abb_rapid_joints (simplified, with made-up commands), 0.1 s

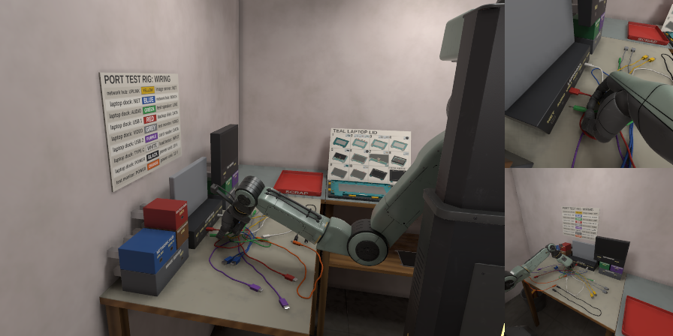R joints -86 24 90 -28 -87 92, 208 654 20, -13 47 -87, 99 1 -15, 0, tips 22 47 128, 25 66 130, 8 54 76, -13 51 67. Torso joints 565. Base. Camera -743 310 545, 94 23 -27, 24 -97 1
MoveAbsJ [-86.2,24.1,89.9,-27.7,-86.6,92.1], v10, fine, tool0;
g_MoveTo 0.0;
Set_thumb [22.1,46.6,127.6];
Set_index [24.8,65.7,130.1];
Set_middle [8.4,53.8,76.1];
Set_ring [-13.3,50.7,67.3];
Set_torso [565.1];
Set_base [0.0,0.0,0.0];

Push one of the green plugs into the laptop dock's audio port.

MoveAbsJ [-86.2,24.4,89.4,-27.6,-86.2,92.3], v30, fine, tool0;
Set_thumb [23.4,53.4,123.3];
Set_index [26.5,57.4,125.4];
Set_middle [8.4,53.5,76.4];
Set_ring [-13.3,50.7,67.2];
